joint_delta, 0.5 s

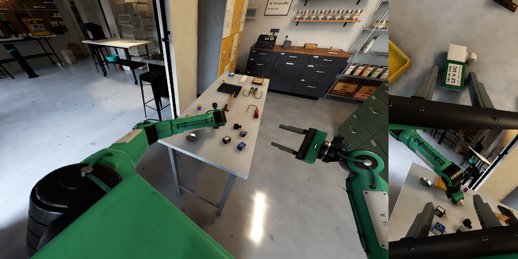R joints 39 22 -28 103 -84 60 -85, 606 -5 1079, 12 98 -15, 74 0 67, 64. L joints 56 39 -62 85 23 -79 -105, 765 344 868, 57 37 -73, 54 -84 0, 48. Torso joints 632. Camera 124 50 1430, 60 44 -66, 59 -81 0

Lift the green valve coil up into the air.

L499500499499496502501463
